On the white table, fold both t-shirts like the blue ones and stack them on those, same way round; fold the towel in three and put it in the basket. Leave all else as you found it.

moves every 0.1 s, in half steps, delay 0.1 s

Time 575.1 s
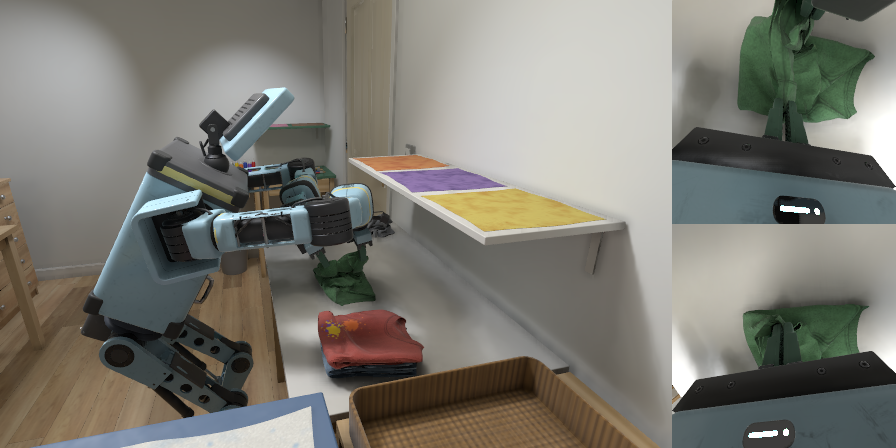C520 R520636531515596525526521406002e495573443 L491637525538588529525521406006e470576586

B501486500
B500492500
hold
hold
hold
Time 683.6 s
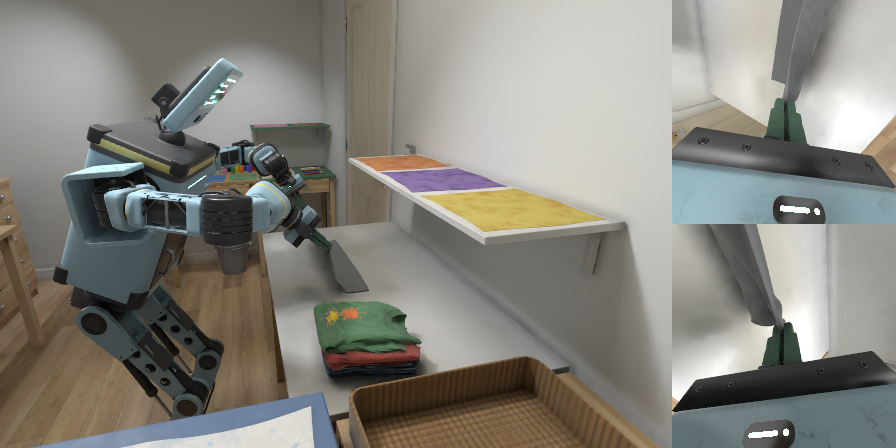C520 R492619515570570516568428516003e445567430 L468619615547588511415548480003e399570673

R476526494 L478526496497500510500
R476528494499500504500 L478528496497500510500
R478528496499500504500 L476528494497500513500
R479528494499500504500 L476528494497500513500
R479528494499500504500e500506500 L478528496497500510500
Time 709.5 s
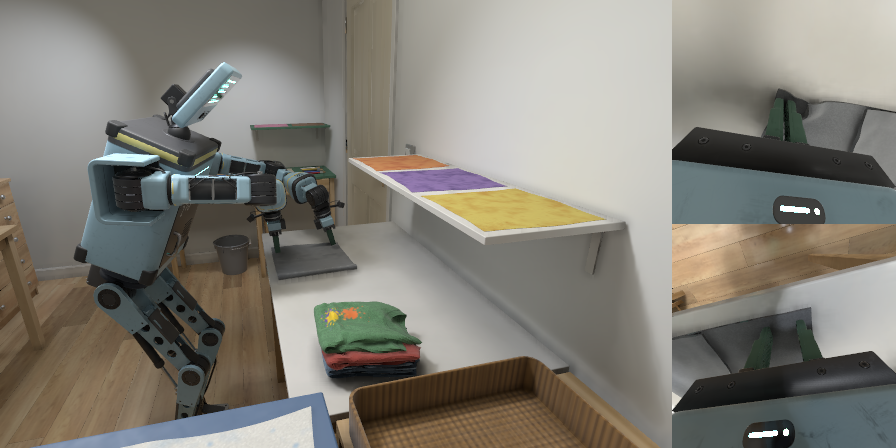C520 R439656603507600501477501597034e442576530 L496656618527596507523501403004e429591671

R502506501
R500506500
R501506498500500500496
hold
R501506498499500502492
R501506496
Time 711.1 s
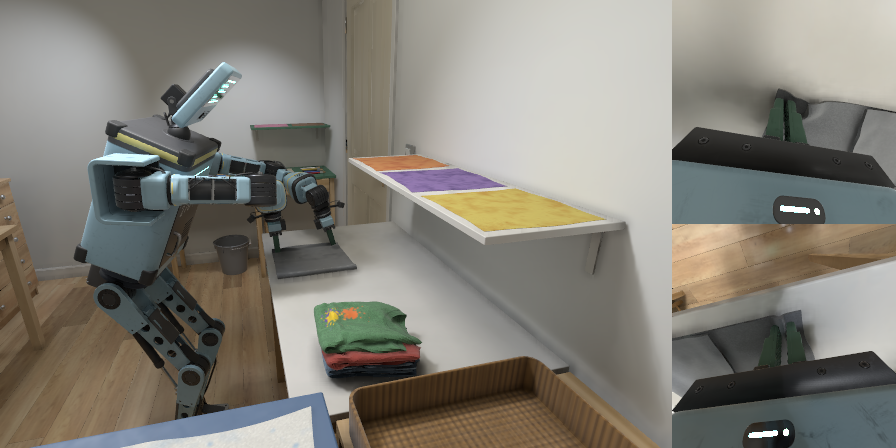C520 R440657602507600501477500597005e443576528 L496656618527596507523501403004e429591671

hold
R502506497498500499500
hold
R502506497500500500490
hold
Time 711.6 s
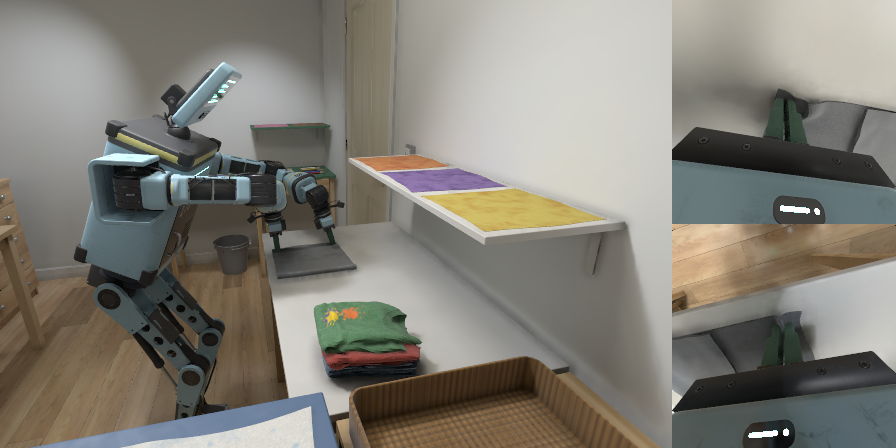C520 R440657602507600501477501597004e443576528 L496656618527596507523501403004e429591671

hold
hold
R502492494501500498500 L501492498
R502478491502500497500 L501478496503500500500
R501468493505500496500 L502468491506500499500
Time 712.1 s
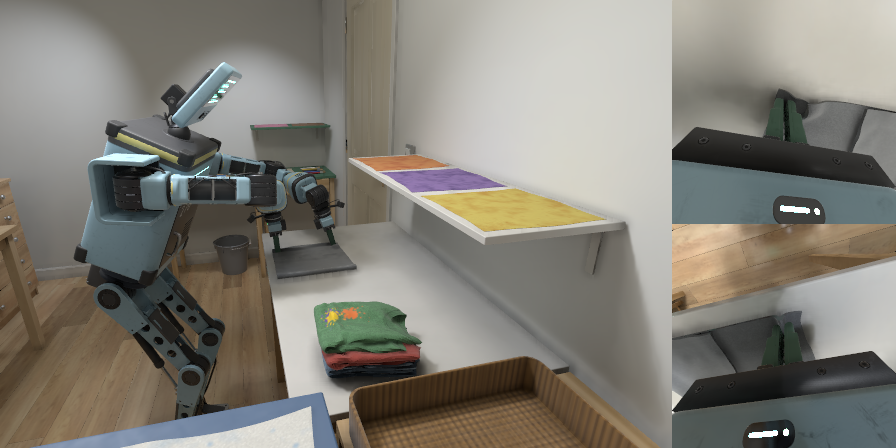C520 R440655601507600502477500597004e444575526 L496655618527596507523501403004e430591670

R501466493507500498500 L501466488507500501500
R502466491508500499500 L504468488509500502500
R502468491512500501500 L505470486510500500500
R502468491515500504500 L503470482514500501500
R502472491518500503500 L505472481517500501500
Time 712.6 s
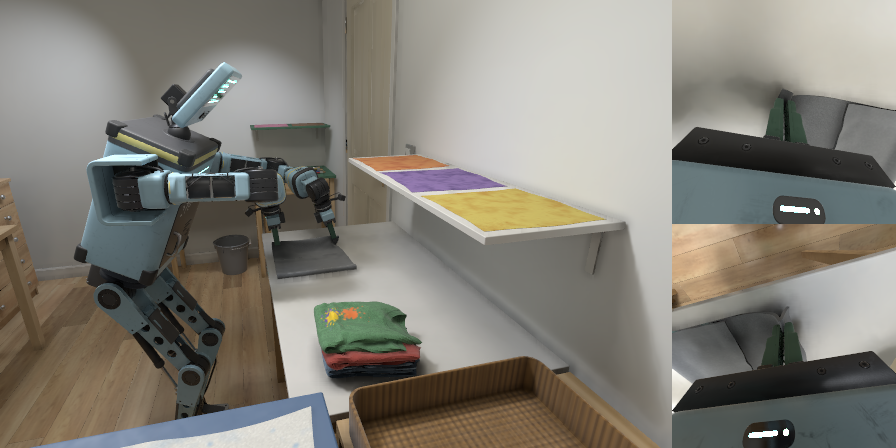C520 R440646599508599511477491597004e446570517 L497646614526595515523509403004e434586665

R502476491516500502500 L506476479517500501500
R502480491513500503500 L505482481516500502500
R501488498 L503488487
R500496500503500502500
R499500502502500501500 L500500503
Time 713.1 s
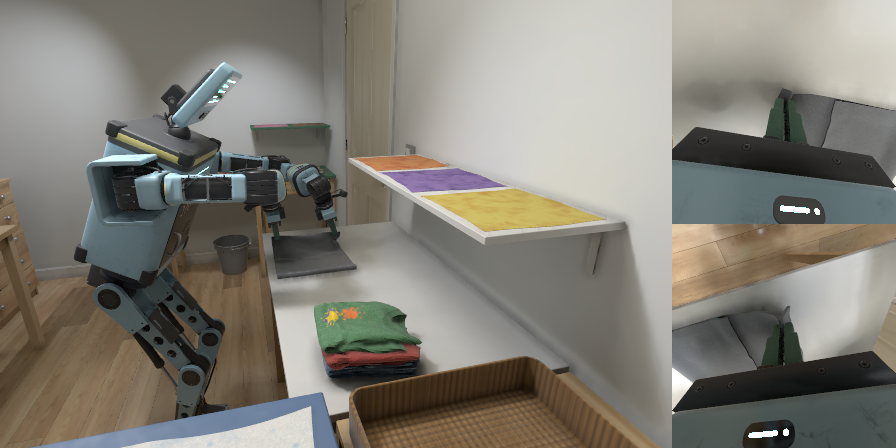C520 R441641597506598521477481595004e446570510 L498641610525593526522521405004e437584657

hold
hold
hold
hold
hold
B501496500
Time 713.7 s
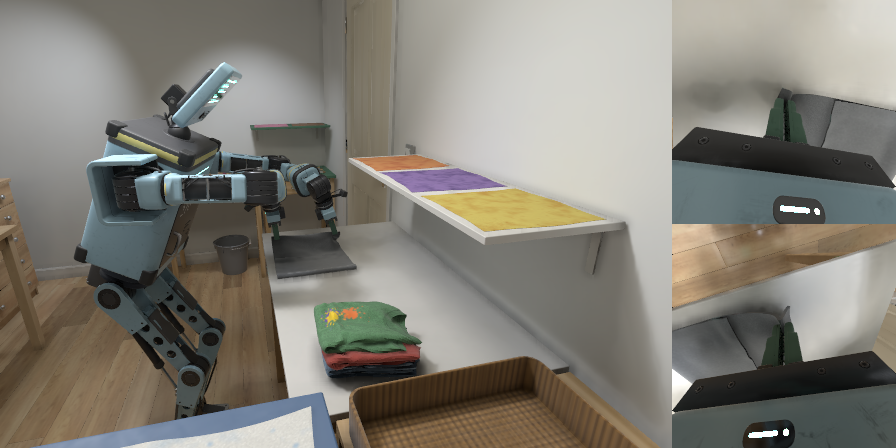C520 R441641597506597522477480595004e446570510 L498641610525593526522521405004e437584657

B502490500
B503484500
B505478500
B506472500
B506469501
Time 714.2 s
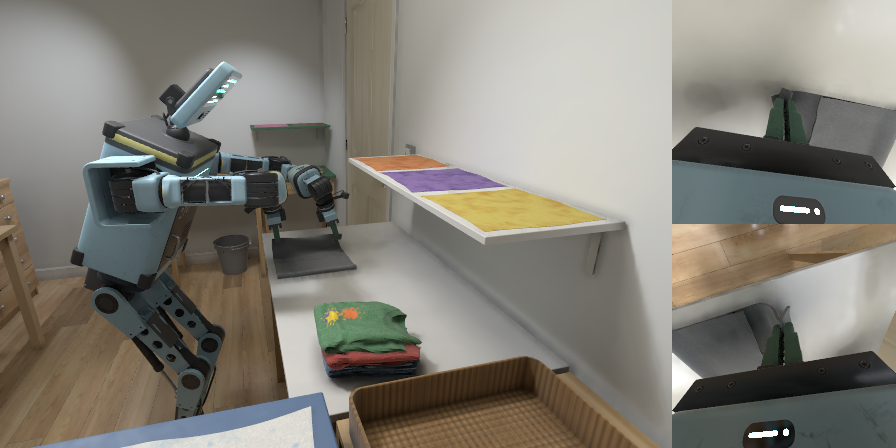C520 R443641588506597521477480595004e449570500 L500641600525593526522521405004e440584648

B507467501
B507467500
B507468500
B506470500
B505474501
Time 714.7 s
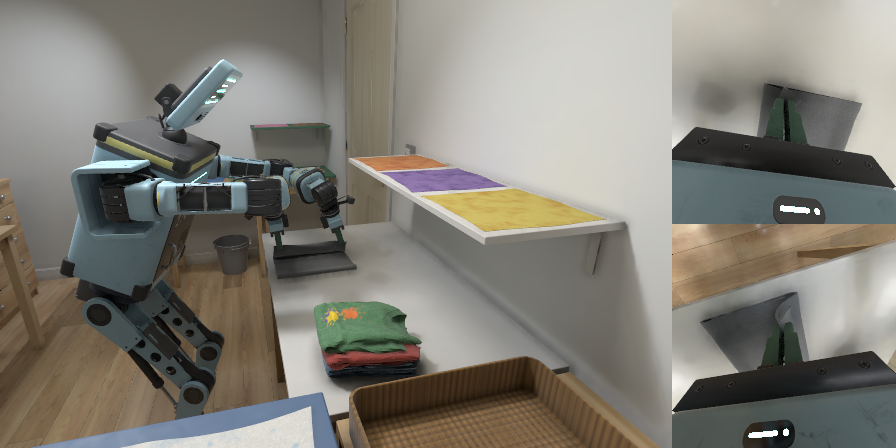C520 R447641569506597522477480595004e453570483 L504641583525593526523521405004e444584630

B504478501
B503484500
B502491500
hold
hold
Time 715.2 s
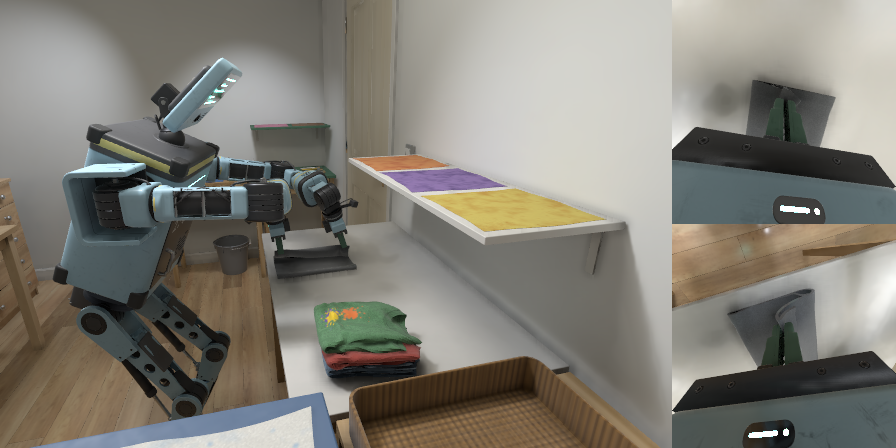C520 R449641562506597522477480595004e455570475 L506641575525593526523521405004e445584623

hold
hold
hold
hold
hold
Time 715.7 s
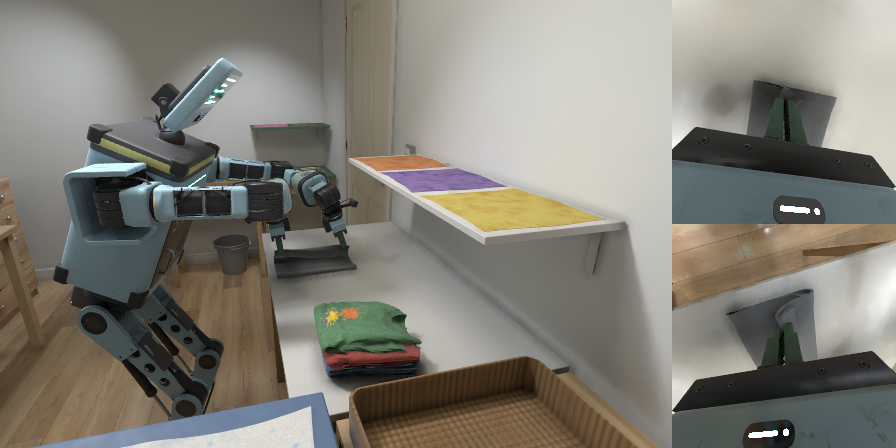C520 R449641562506597522477480595004e455570476 L506641576525593526523521405004e445584623

R500504497509500502500 L501504496508500503500
R502508494516500505500 L503508490515500507500
R503512490521500506500 L504510485519500508500
R502512491522500504500 L505512486521498506500
R503514492525500504500 L504516488522498507500
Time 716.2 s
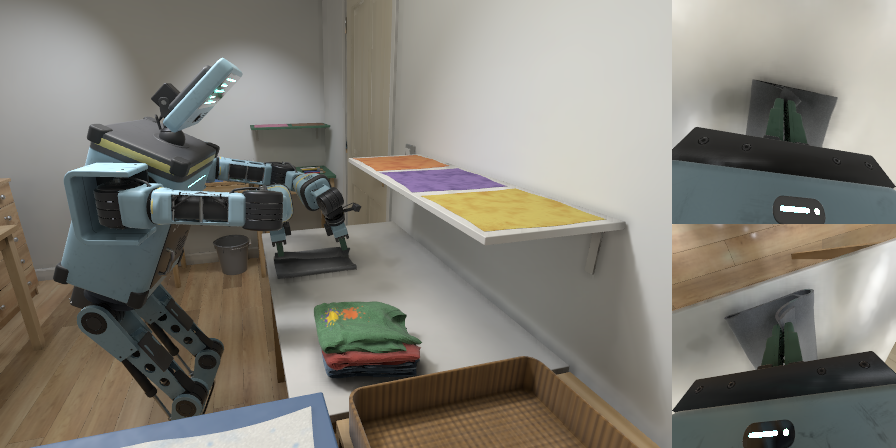C520 R449643561503594535478466592004e455575466 L506643573520590538522534409004e448584613

R502516491524500506500 L504518488522500507500
R502520491524500506500 L503520487522500507500
R502520494524500506500 L501520488522498507500
R502520494522500504500 L502518491521498506500
R502516494519500505500 L503516492516500505500
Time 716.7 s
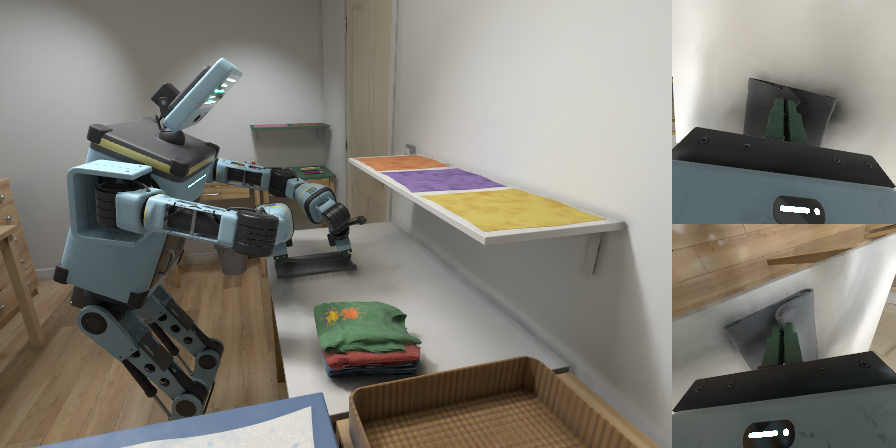C520 R450648559498584554480447582004e452585453 L507648570513581557520554418004e449587595

R500510497 L501510496510500503500
hold
hold
R500500500
R501500498500500500510 L501500498500500500504
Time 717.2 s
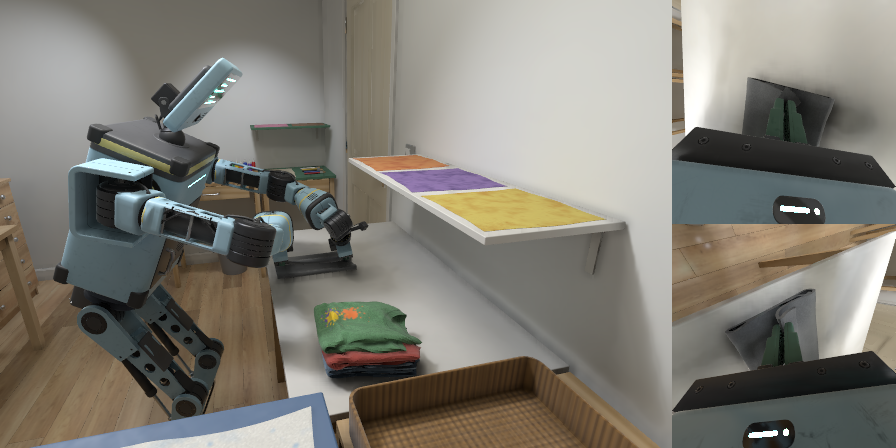C520 R450650559497582558481443580004e451587451 L507649570512579560519558421004e449588591

R500500500500500500504
R500498500502500501506 L500500500498502499508
hold
R500498500501500498505 L500500500498500499513
R498498499 L501498498
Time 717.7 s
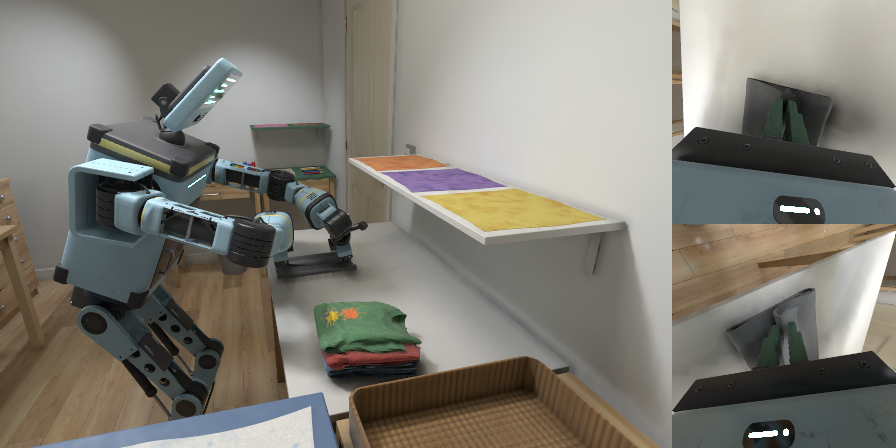C520 R450649559497581558481442580017e451587451 L507649569513579559519557420017e449587592

R500498497500500500505 L501498498500500500505
R502498494 L501498496
R502498494 L501498493
R501498496
hold
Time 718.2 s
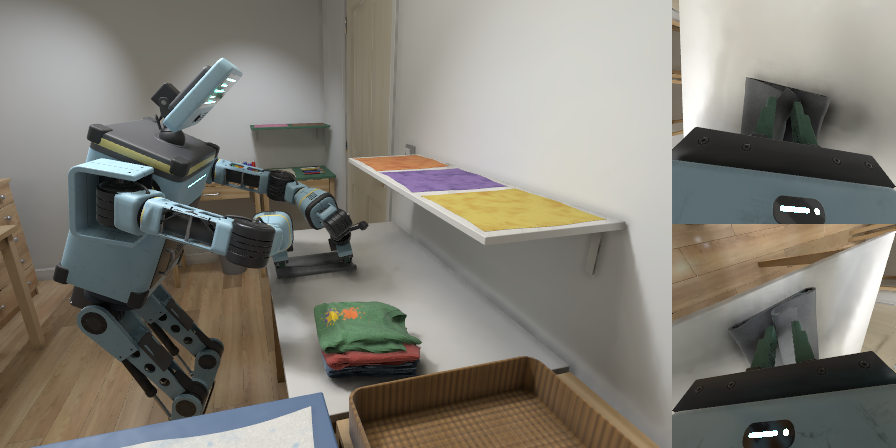C520 R450649557497581558481442580022e450587450 L507649568513579559519557420022e449587591

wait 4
R499500502
hold
hold
R498500499
hold
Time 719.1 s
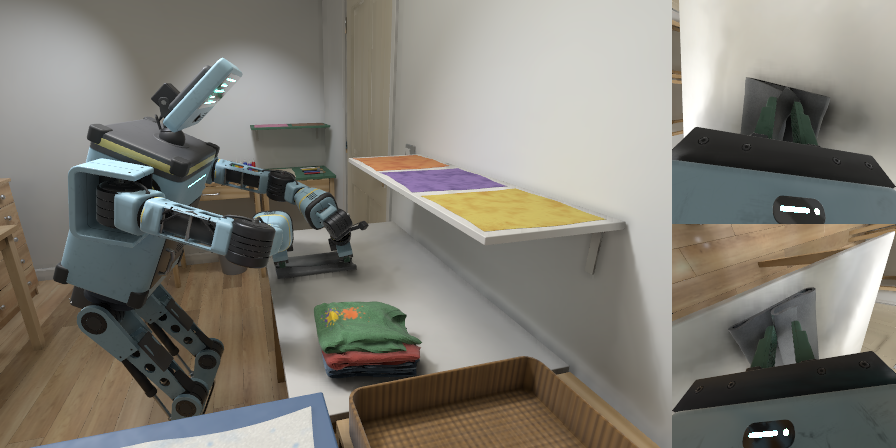C520 R450649557497581558481442580022e450587450 L507649568513579559519557420022e449587591

R501500498 L501500498
R503498490 L503498490
R505496481500500500503 L505496481500500503503
R506494476 L507492475
R507492475499500502503 L506492472
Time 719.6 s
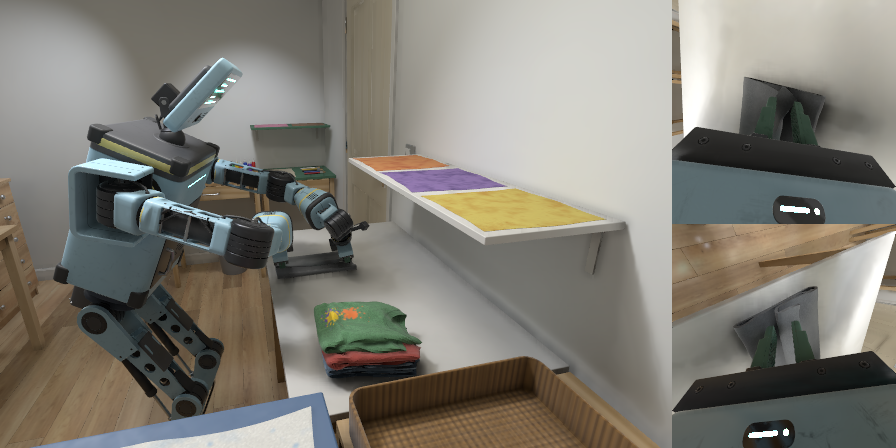C520 R450648555497581558481442580025e450586446 L508648566512579560518557420025e449587585

R506492472496500499500 L506490472496500499500
R508490471491500498500 L507490475491500498500
R508488471487500497500e503468492 L507488475488500496500
R506486472485500496500 L507486475485500496503
R505486474485500496500 L506484476485498496500
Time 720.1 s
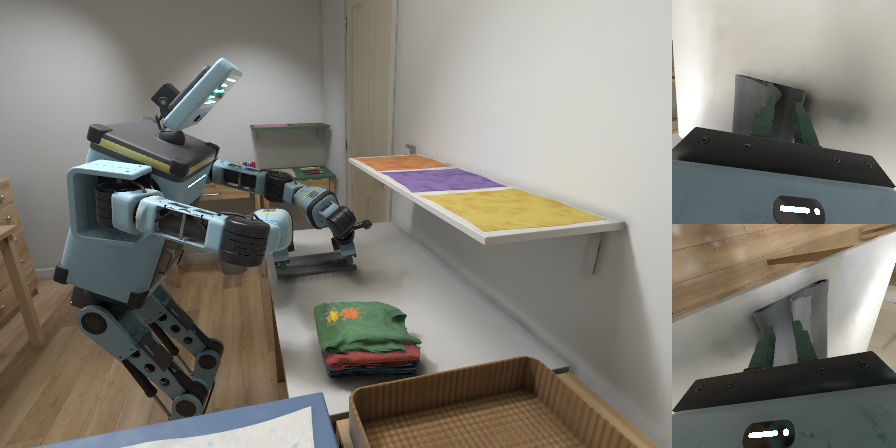C520 R453645547499585552480449584026e450579443 L510645558514583554519551416026e448585582

R504486475487500497500 L504484478488498496500
R506484476488500499500 L506484479490500497500
R505484481488500499500 L505484484490502497500
R503490490 L502492491493500499500e502488507
L501498498497500500500
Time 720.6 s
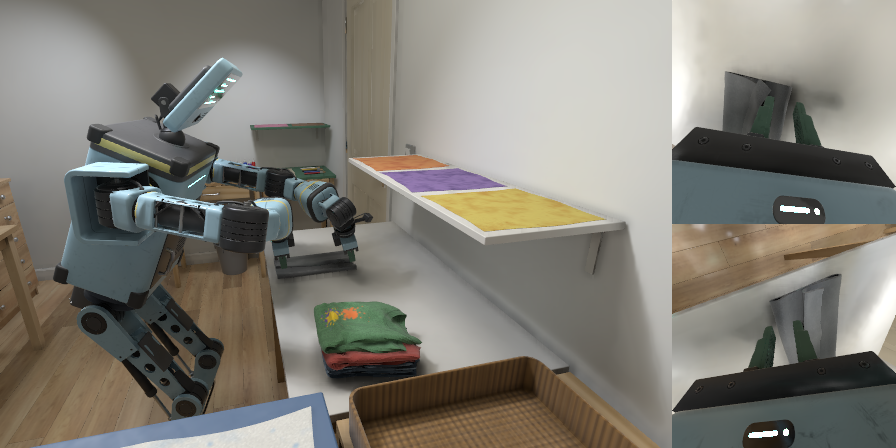C520 R454641541501591542479459589026e450574442 L511641553516588544521541411028e449582583

hold
hold
R501498506496508502504 L496498505496508502500
R499496512493518502506 L495496509494516505504
R499494517490522503500 L496494515492520507500
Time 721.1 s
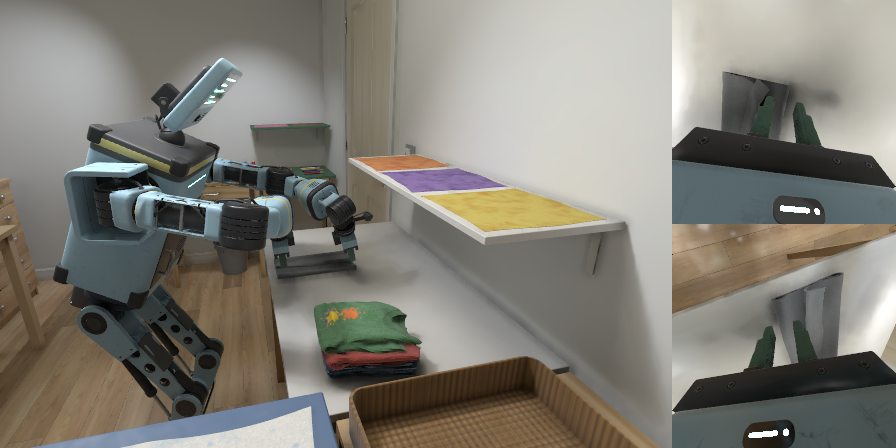C520 R454641541502592540484461591032e451573444 L511641553517589542517539410028e450582588

R499496517488522503500 L496494515491520505500
R501496516488522503500 L496494515491522505500
R499496517489524504504 L493496515491524508504
R499498517489526504500 L493496515489524507500
R499498517488526503500 L495498516489524507500
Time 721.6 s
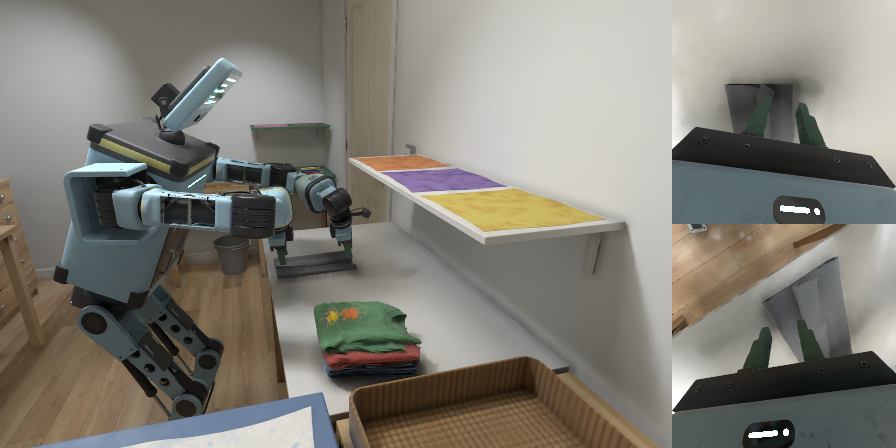C520 R454640546506596529506471595036e454571455 L510639557519594530494532405036e450582601

R501498518488526503500 L494498518489526507500
R500498520486528505505 L492498517489526507505
R498498522486530505500 L491498518488528509500
R498498522486528505500 L491500518488528509500
R500500520486528505500e500488553 L491500518488528509500e491496541
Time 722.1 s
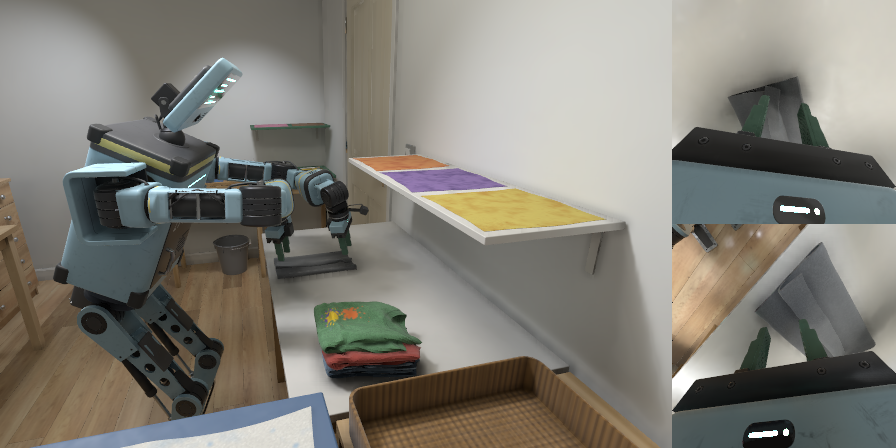C520 R454639551509599514532484593041e455569469 L508639562518597515468520407041e448582614

R500500520486530505505 L489500517490528510505
R500500523489530504500 L490500520491528508500
R499500524492530504504 L488502521494530508504
R499502527495532504500 L489502524497532508500
R502502530499532504503 L488502526499532507504
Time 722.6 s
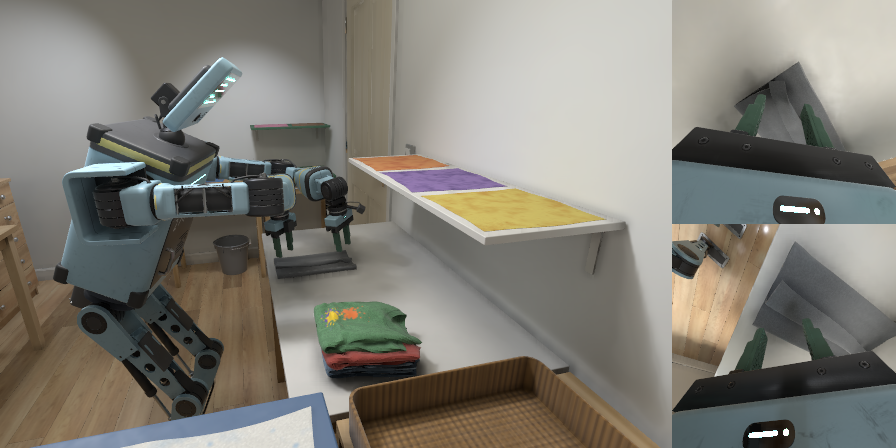C520 R453639557506600502558495581050e454568482 L505639567512599503442510419050e445582624

R503504532500532503500 L486504527501530506500
R504506534500532503504 L485504526501530506503
R506506532500530503500 L485506529501532508500
R505506529500530503503 L486506527501532508503
R505508526500530503500 L486508525501530506500
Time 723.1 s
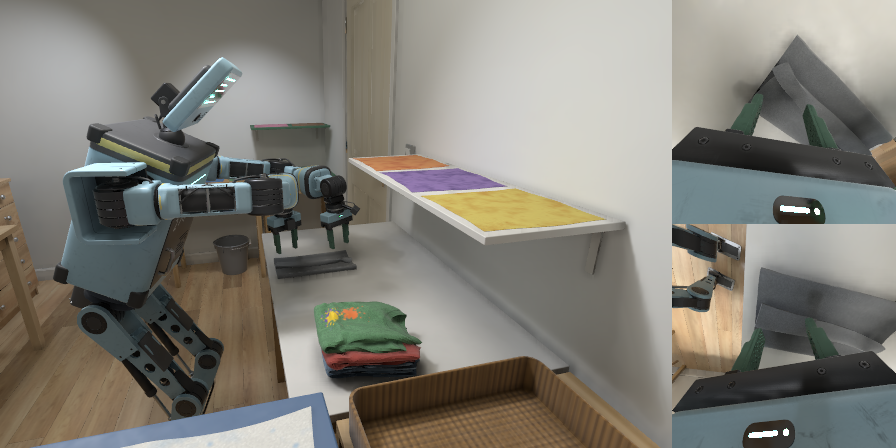C520 R455640566503600500580497560060e452571491 L501640575506600500420505440060e442583630

R503510525502528501503 L487510520501528506503
R501512521502528501500 L491512518501526506500
R502512517500528503500 L493512515501526506500
R501514511500524503500 L494514511502524504500e500498503
R499518507502522501500 L497518508502522504500
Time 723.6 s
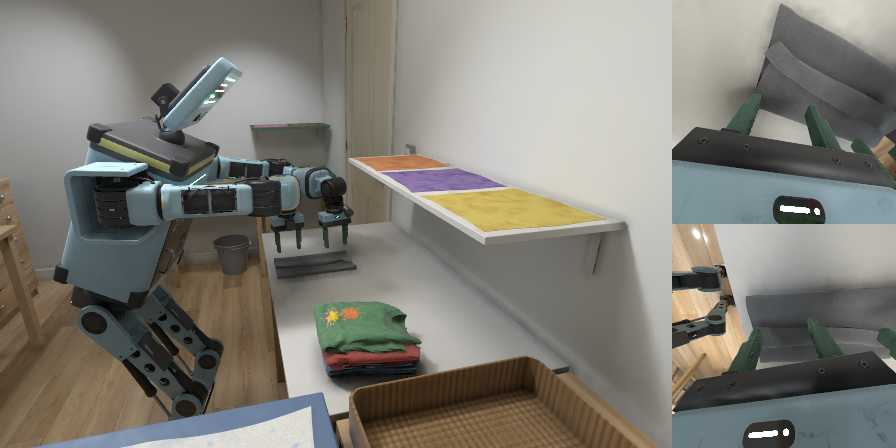C520 R455643572501600499593500536063e450574497 L498643580501600500407501463063e441583633

R500528503502520501500 L499528504500520503500
R500534503500516500503 L500534503500516500503
R500524503 L499524502500508500500
hold
R500500500 L500500500
